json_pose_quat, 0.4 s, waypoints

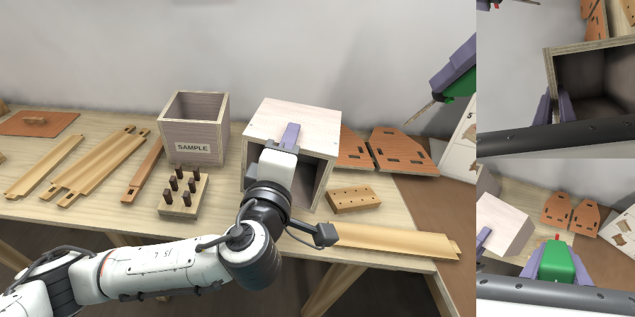R 483 -330 346, 39 1 -92, 0 -100 -1, 42. L 514 -106 226, 93 -36 -2, -2 1 -100, 12. Base. Head 0 43. Camera 154 0 496, 73 0 -68, 0 -100 0
{"right": {"position": [0.483, -0.330, 0.346], "rotation": [0.003, -0.980, -0.001, -0.198], "gripper": 0.042}, "left": {"position": [0.514, -0.106, 0.226], "rotation": [0.399, -0.404, 0.590, -0.575], "gripper": 0.012}, "base": [0.000, 0.000, 0.000], "head": [0.001, 0.751]}

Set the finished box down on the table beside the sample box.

{"right": {"position": [0.482, -0.330, 0.348], "rotation": [0.000, -0.981, -0.001, -0.192], "gripper": 0.032}, "left": {"position": [0.513, -0.106, 0.229], "rotation": [0.403, -0.399, 0.583, -0.581], "gripper": 0.000}, "base": [0.005, 0.000, -0.011], "head": [0.003, 0.751]}
